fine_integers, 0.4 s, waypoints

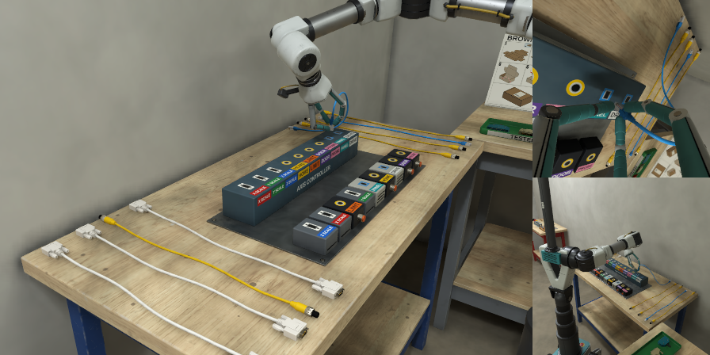R 570 -344 123, -25 -62 -74, -35 -65 67, 14, tips 0 -17 200, 10 5 202, -11 5 202. Base. Camera 534 947 532, 15 -90 -41, -99 -17 0
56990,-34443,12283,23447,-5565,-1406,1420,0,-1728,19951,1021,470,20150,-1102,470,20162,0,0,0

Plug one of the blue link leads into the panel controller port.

57392,-34528,11066,23359,-5573,-1362,0,0,-1691,19964,-136,364,19815,27,371,19799,-1,-1,0
